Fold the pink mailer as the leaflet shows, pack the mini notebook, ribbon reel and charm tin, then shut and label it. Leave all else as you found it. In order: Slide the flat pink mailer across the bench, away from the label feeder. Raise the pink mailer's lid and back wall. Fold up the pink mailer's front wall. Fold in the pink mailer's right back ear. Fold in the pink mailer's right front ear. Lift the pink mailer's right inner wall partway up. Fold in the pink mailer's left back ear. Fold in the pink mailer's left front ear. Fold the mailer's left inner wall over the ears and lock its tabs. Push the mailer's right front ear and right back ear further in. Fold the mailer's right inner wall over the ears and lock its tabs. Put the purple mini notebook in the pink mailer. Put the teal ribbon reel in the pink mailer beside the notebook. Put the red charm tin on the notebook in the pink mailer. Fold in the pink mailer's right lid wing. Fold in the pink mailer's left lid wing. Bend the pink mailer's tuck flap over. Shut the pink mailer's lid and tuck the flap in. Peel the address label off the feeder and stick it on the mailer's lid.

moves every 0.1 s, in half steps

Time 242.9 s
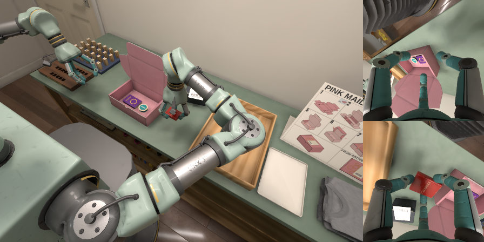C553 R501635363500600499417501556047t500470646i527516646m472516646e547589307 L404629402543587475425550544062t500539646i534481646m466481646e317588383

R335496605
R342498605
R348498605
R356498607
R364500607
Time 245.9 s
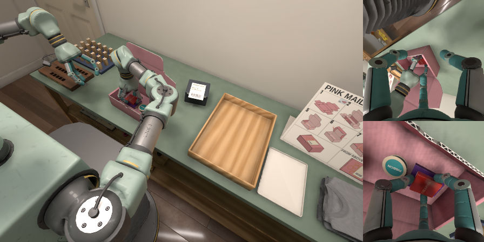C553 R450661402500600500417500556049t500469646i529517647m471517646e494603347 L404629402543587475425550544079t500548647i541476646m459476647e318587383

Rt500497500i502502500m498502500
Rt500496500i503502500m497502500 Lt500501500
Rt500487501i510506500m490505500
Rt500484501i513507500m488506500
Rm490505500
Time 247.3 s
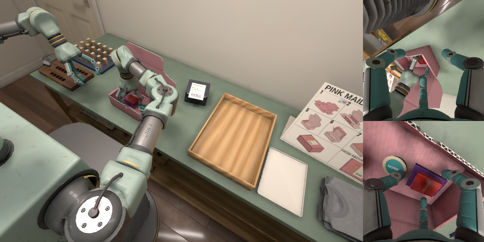C553 R450661402500600500417500556084t500450647i544525647m457525647e494603347 L404629402543587475425550544084t500550647i543475646m456475646e318587383

R503424495
R507386489
R512370476502500501500
R528386448506500508500e563448480
R544412419509500515500e606484458
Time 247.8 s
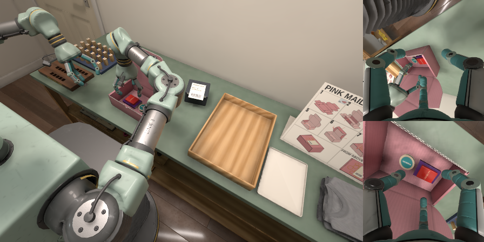C553 R453640398498600502417498556084t500450647i544525647m457525647e498591345 L404629402543587475425550544084t500550647i543475646m456475646e318587383

R573444395513500522500 L512500503
R604466383518500527500 L528506512501502502500
R629482379520498532500 L546514522503504505500
R645492381522498533500 L560522530502504507500
R641494399526490528500 L569530535502506507500
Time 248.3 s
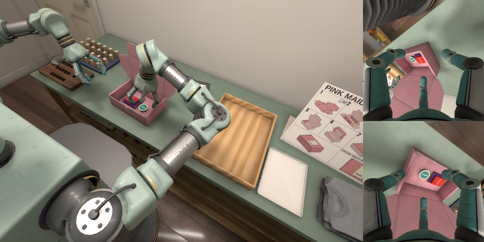C553 R474634377479597514419474554084t500450647i544525647m457525647e532599326 L411632406541588475425548546084t500550647i543475646m456475646e323587387

R619492424535478517500 L573538538504506509500e586492552
R598486450547462510500 L569546537504506509500e585494547
R585480469558450507500 L564552533504506507500
R583476483569440506500 L553554525504504507500
R583474493575434505500 L541552515504504507500
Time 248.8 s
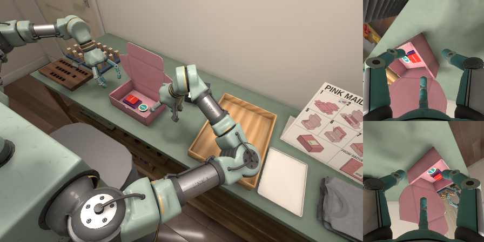C553 R493631369463585538412455515084t500450647i544525647m457525647e551610298 L423642413535590475424543550084t500550647i543475646m456475646e338587396

R581476505581430507500 L527546507
R576478516583428508500 L516544502
R567484530585428508500 L506540500
R553490541583430506500e485568479 L501536498
R536498551581436507500 L498532499
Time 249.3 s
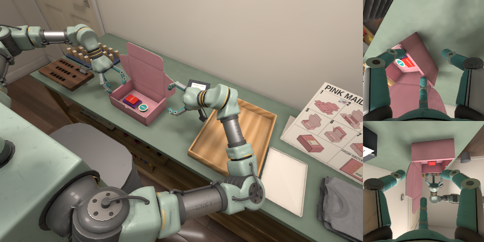C553 R505627375435556552424460448084t500450647i544525647m457525647e555622281 L426650414533591476424541551085t500550647i543475646m457474646e343590398

R517508554575440505500 L496530499
R496514553565450505500 L496532499
R476518550548462505500 Li500501501m499503501
R462520542531476502500 Li500503502m499505502
R454518531
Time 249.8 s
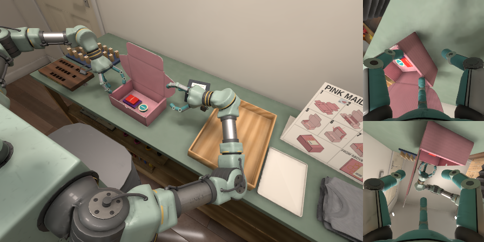C553 R503630384419535547445482418084t500450647i544525647m457525647e548632289 L426651414535590475425543551087t500550647i545471645m458470645e342592398

R459512520 Li499505502
Li499506502m498507502
R486502505
Li499507502m498508502
Li499508502m498509502
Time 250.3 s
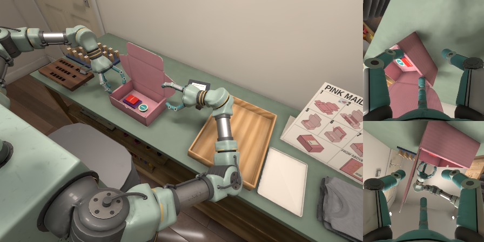C553 R498631386419534547446484418084t500450647i544525647m457525647e546634292 L426651414536590475426544550086t500550647i545472646m458471646e342592398

Lm497509502
Li498508502m497510502
Li498508502m496510502
Li498509502m496511502
R501500502 Lm496511502
Lm495512502
Lm495512501
R499500502 L499530496502500509500i498509501m495512501
hold
Lm494512500
Lm494512500
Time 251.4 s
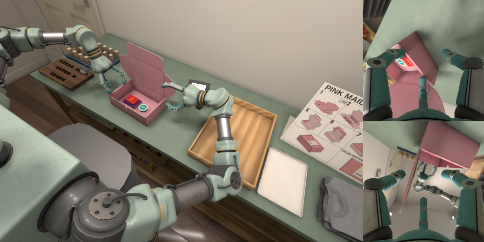C553 R498631386419534547446484418084t500450647i544525647m457525647e546634293 L426650414536590475426544551085t500550647i544474647m457474647e342592398

hold
Re509484498 L497532497m494512500
Re520464493 Li499508501
Re530446487 Lm494513501
Re531440485 Lm494513501
R500498500500500500500e530434489
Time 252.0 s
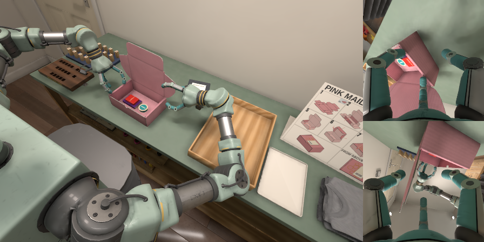C553 R498631386419534547446484418084t500450647i544525647m457525647e549627291 L426650414536590474426544551084t500550647i543475647m457474646e342592398

Re525436490
Re522434495 Lm493513501
Re519434497 Li500508501
Re516434500
Re514434504
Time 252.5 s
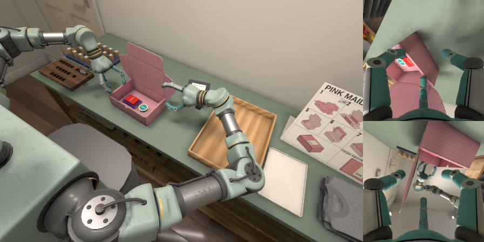C553 R498631386418534547446484417084t500450647i544525647m457525647e554614289 L426650414536590474426544551084t500550647i543475647m457474647e342592398

Re510438503
Re507440504 Lm493513500
Re505440505
Re502440507
R499500502e501438513 Li501508500
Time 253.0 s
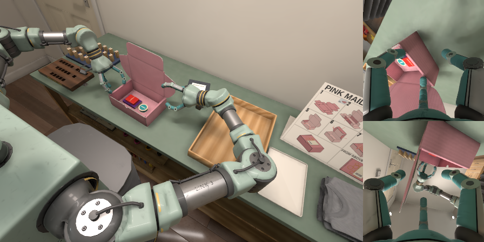C553 R498631386418534547446484417084t500450647i544525647m457525647e556602290 L426650414536590474426544551084t500550647i543475647m457474646e342591398

R496500493500502500500e503446503 Lm492513500
R489502472501504502500e511466476
R475498452503510503500e517484453
R454500440503514505500e519502437
R430500444505518505500e517506444 Li501507501
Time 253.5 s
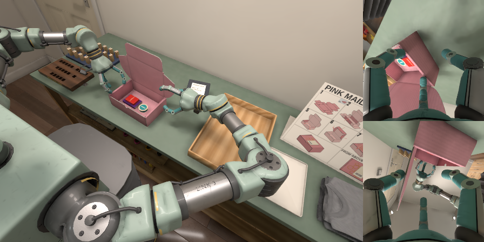C553 R495631381420532551443484420085t500449647i544525647m457525647e558596284 L426650414536590475426544551084t500550647i543475646m457475646e342592398

R409502459507522504500 Lm492513501
R397502483507524504500 Li501507502
R392500509510528503500t500504500
R398502535510534501500
R408502556512542501500t500504500 Li502506502m492512501
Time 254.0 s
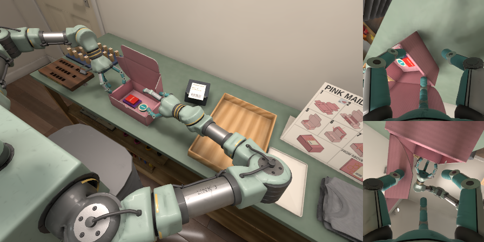C553 R478632378430528566429487431085t500448647i544525647m457525647e558596284 L426650414536590475426544551084t500550647i543476646m456476646e342592398

R423504571515550500500t500504500
R440504579515558500500t500504500 Li502505501
R456504581511560497500 Li502505501
R474504574507552496500 Lm491512501
R487502563505540497500 Li503505501
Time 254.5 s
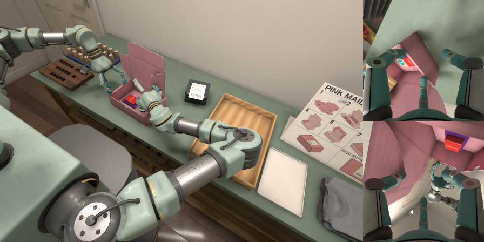C553 R467632393459522589409492460083t500452646i544525647m457525647e549599306 L426650414536590475426544551084t500550647i543475647m456475647e342592398

R499502551502528499500t500499500
R502500538502518501500
R504498524500510500500t500498500
R501498502500500500500
R498498468500484500500t500497500 Li504506501m491512500
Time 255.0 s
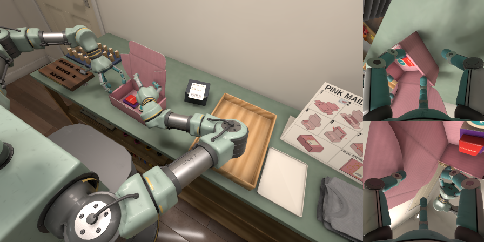C553 R468633399471521593404493472083t500452646i544525647m457525647e544601312 L426650414536590475426544551084t500550647i543475647m456475647e342592398

R501498440498466501500e539478440
R516496424493450502500e554464407 Li504506501
R530494417491440502500t500497501e560462392
R543494416487436501500
R565496420485440500500
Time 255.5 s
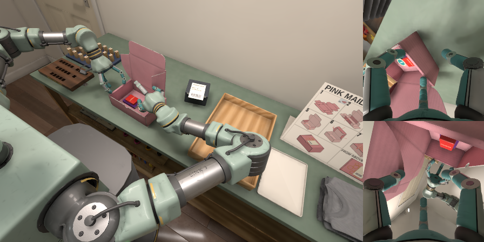C553 R469632388448522582415491448085t500449647i544525647m457525647e554596296 L426650414536590475426544551084t500550647i543475646m457474647e342592398

R583498429484444498500
R574498447488460499500 Li505506501m490513500
R548498467t500501499
R521498485496488501500t500502499
hold
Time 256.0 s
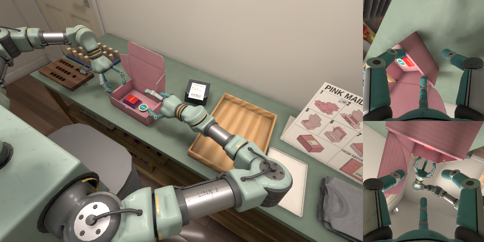C553 R481631375426528561434486427085t500449647i544525647m457525647e559598281 L426650414536590475426544551084t500550647i543475646m457475646e342592398

hold
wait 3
Li505505501
hold
R497500503 Li506505501m489513500
hold
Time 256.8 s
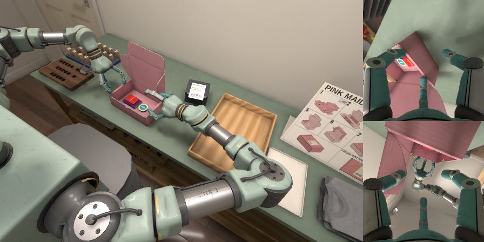C553 R481631375426528560434485426084t500450646i544525647m457525647e559598281 L426650414536590475426544551084t500550647i543475646m457475646e342592398

hold
hold
R508500492492506500500 L494506500
R520502480481514501500 L489482503502500507500
R528508474458528501500 L476462512508510494500
R532512471437540502500e484354504 L465444522512522478500i502502500
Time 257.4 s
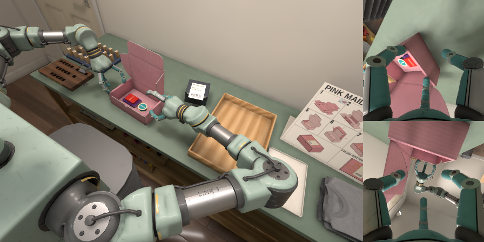C553 R484633374429534562430478432084t500450646i544525647m457525647e559592279 L425649415535590475427543553089t500550647i549479647m447484647e341591398

R527518478420552504500 L457432530517536461500i496496500m501501500
R520524489408560504500 L453430535520544449500i495495499m508491500
R517526498412560504500 L459442537520544449500m509489500
R514522504429550502500 L470458534518536457500m506493500
R509514504446540500500e423406564 L483470526515528467500i499499500m503496500
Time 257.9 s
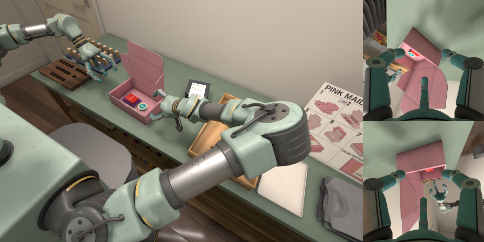C553 R488638372449565556415451480084t500450646i544525647m457525647e547557291 L418637421554580474457553574085t500550647i544475646m455477647e331591393

R503510503456530501500e441440551 L490476520512524472500
R502510501461528500500e451460545 L495476517511522474500
R499510502463526500500e456470542 L493478517511522474500
R495510503460528502500e455476546 L494478521512524470500
R490514508443538504500e440476563 L497474534516536457500
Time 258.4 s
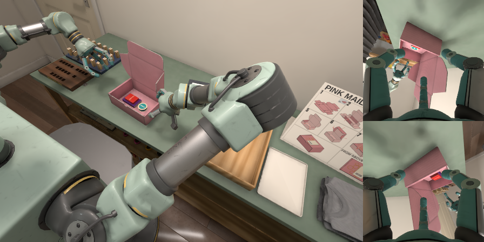C553 R488641372458578546414449508084t500450646i544525647m457525647e536547299 L416633425562572471478552582085t500550647i544474647m456475647e330593392

R483520510431546504500e434488576 L504470547522550442500
R482522514437542504500e445506574 L517474552527560431500
R482524514452532502500e467522562 L530482551530562427500
R489530510473518501500e491534543 L546492537529560429500
R493534502e504540530 L556502521526552434500
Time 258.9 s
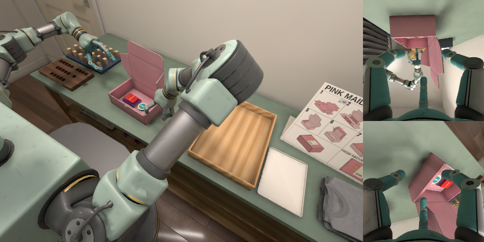C553 R485646375465591523422458547084t500450646i544525647m457525647e527547312 L419628434574550455527539588085t500550647i544474647m456475647e345598399

R499536498496504501500e511540522 L560510499520540449500
R501532496e515536514 L559514480516526465500
R501528496e513534512 L552514468510516480500
R500532494m498499501e513534514 L541512463
Rm497497502 L528508472
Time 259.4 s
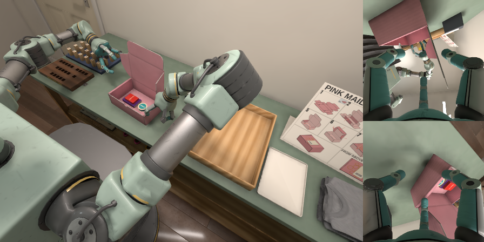C553 R486651375465591523424458550085t500450646i543526646m458528645e529551313 L431630432574534442556516581085t500550647i544474647m456475647e358604402

R497528495
hold
hold
Ri500497501m497494503 L501500498
Ri500496501
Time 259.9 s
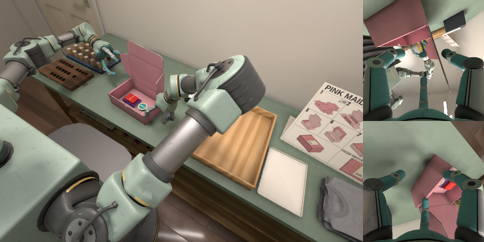C553 R486651375464590524425456549086t500450646i544528646m459530645e531553312 L433631430574534442556516581085t500550647i544474647m456475647e357605402

Rm496493503
R495520497i500495501
R495502495m495492503e496506509
R495482495i500495501e502502499
R495468497m494491502e506502493
R494464498i499501500m494492501e508502492
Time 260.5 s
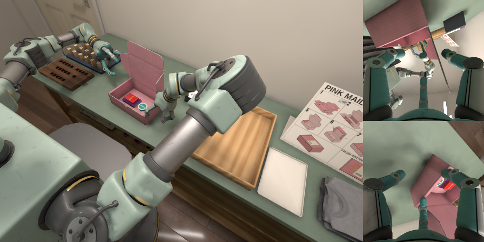C553 R485649375465591522424458550084t500450646i544523647m455523648e531553311 L432632431574534442556516581085t500550647i544474647m456475647e357605402

R489470503496502499500i500502500m499498500
R486486505498504499500m503504499
R488508505500504500500
R493526504i500501500m502504499
R498534501m501502499
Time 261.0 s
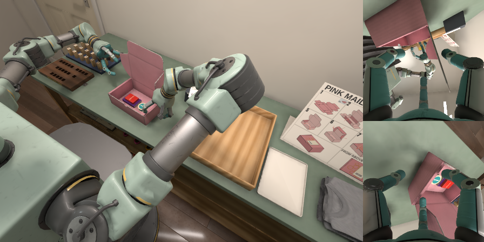C553 R483648376465591521425459552084t500450646i544524647m456524647e531553312 L432631431574534442556516581085t500550647i544474647m456475647e356605402

R501534498m501502499
R502532494
R500536492m499500501
hold
R499530496m499497502
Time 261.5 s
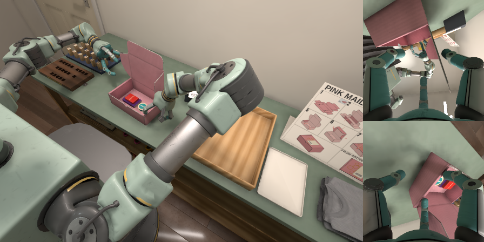C553 R484650376464590524426457551087t500450646i544529646m457529645e532555313 L432631430574534442556516581085t500550647i544474647m456475647e357605402

Ri500495501
Ri500494501m499495502
Ri499493501
Ri499492501m498494502
Ri499491502m498493503 L496498499
Ri499491502 L481498495498498499500
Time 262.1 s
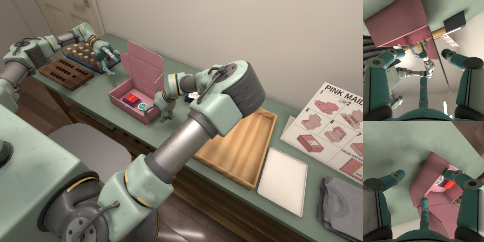C553 R484651376463590525426456551087t500450646i545529646m458529645e533556312 L432631430574534442556516581085t500550647i544474647m456475647e357605402

R495528495i498490502m497492503 L466500487499496498500
L460502463497492495500
Ri498489501m496491502 L465500437498486493500
Ri498489501m495491502 L483500415498482491500
Rm495490502 L505498402498476491500
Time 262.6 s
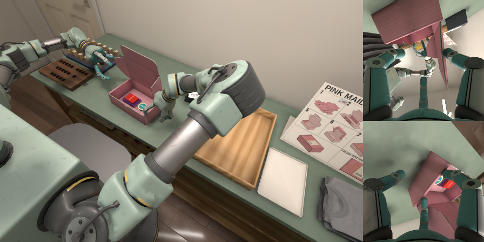C553 R484650377463590525426456551085t500450646i544527646m458527646e533556312 L426632421580531448550515585087t500553646i544474647m456475647e341607397

Ri498489501m495490502 L534498402499474489500t500497500
Ri498490501m495490502 L560498408501468490500t500495500
Rm494491502 L582500425503460488500
L594502442504450486500t500495500
L599502462506442487500t500494500e485512488
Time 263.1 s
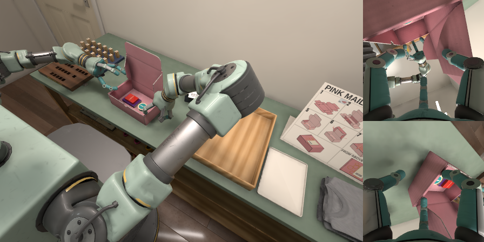C553 R483650377463590525426456550084t500450646i544526646m457526647e533556312 L439632407592526472527510596085t500550646i544474647m456475647e326610388

Rm494491501 L598502481506438487500e502506501
Rm494490501 L583500499504446491500e521488516
L568496510502456492500t500500501
Rm493490501 L552494516502470494500t500501501
Ri499490501 L537494516501478496500t500502501
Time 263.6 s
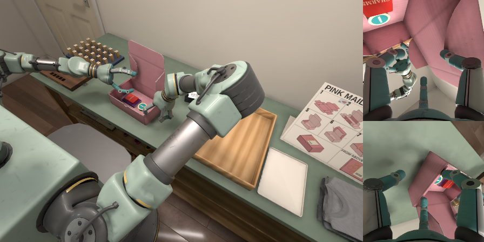C553 R483650377463590525426455550084t500450646i544526647m457526647e533556312 L454633408598521503496507600083t500547647i544474647m456475647e329608390

L523496514t500503500
L509498506500496500500t500504500
L485500494499510502500
Rm492489501 L459500483499524502500t500504500
Rm492489500 L436500485499538504500t500504500e459544466
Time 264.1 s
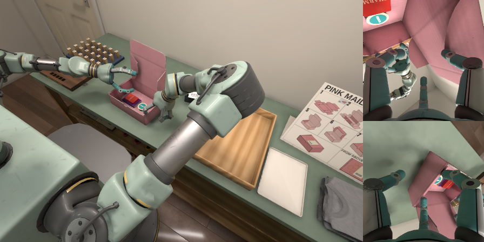C553 R483650377463590525426455550084t500450646i544526647m457526647e532556312 L452633408598521499499507600085t500550647i544474647m456475647e329608390

L419496495496552507500e469526475
Rm492489500 L410490503494560509500
L406488519494564509500
Ri500490501m492489501 L404488543493560511500
L413488554493550511500t500500499
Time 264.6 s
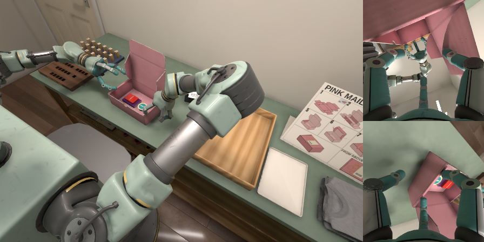C553 R483650376463590525426455550084t500450646i543525646m457526646e533556312 L434632410589527462536512593086t500552647i544474647m456475647e326611388

L441488542496534507500t500499500
L469492523
Ri500490501m491489501 Lt500499500
Lt500499500
hold
